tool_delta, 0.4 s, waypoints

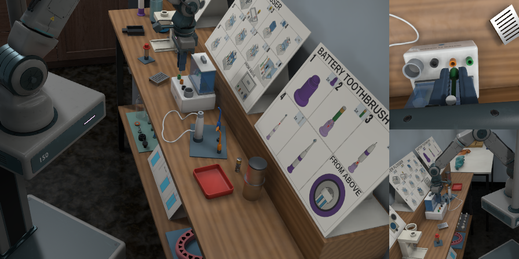R 25 880 1424, 0 100 0, -28 0 96, 12. Base. Camera 1811, 5 63 78, 100 -8 0

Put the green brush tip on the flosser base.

R495528516499499498488 B500500500
